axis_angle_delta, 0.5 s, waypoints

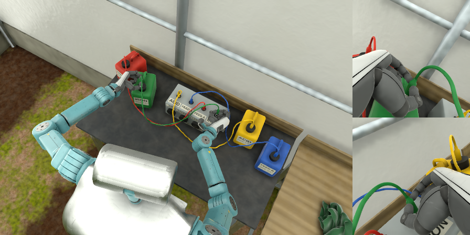R 645 -28 970, 76 53 -37, 57 -82 1, 3, tips 17 33 107, 18 58 108, 7 45 62. L 578 345 1008, 55 -74 -39, -81 -59 -1, 3, tips 18 -34 106, 18 -58 108, 7 -45 62. Base. Camera -94 -188 2305, 40 21 -89, 50 -86 3

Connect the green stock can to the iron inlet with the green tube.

right position: 0.0 0.0 -1.2; rotation: -0.56 0.72 0.41 0.3; gripper: 0.0; thumb: 0.0 0.5 -0.2; index: 0.1 -0.5 -0.3; middle: 0.0 -0.1 0.0
left position: 0.0 0.0 -1.3; rotation: 0.89 -0.22 -0.39 1.3; gripper: 0.1; thumb: 0.0 -0.6 -0.3; index: 0.1 0.6 -0.3; middle: 0.0 0.1 0.1
base: 0.0 0.0 0.0
